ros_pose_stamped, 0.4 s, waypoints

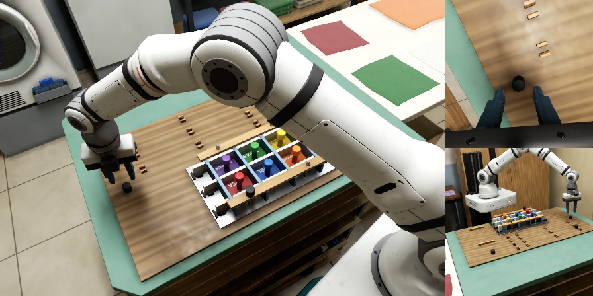R 652 285 68, 1 0 -100, -46 -89 0, 38. Base. Camera 119 373 719, 51 -39 -77, -65 -76 -5
pose: {position: {x: 0.6519, y: 0.2845, z: 0.0682}, orientation: {x: -0.972, y: 0.236, z: -0.003, w: 0.001}}
gripper: {position: 0.0384}
base: {forward: 0.0000, left: 0.0000, turn_left: 0.000}

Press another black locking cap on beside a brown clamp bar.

pose: {position: {x: 0.6511, y: 0.2857, z: 0.0274}, orientation: {x: -0.972, y: 0.236, z: -0.003, w: 0.001}}
base: {forward: 0.0001, left: 0.0000, turn_left: 0.000}
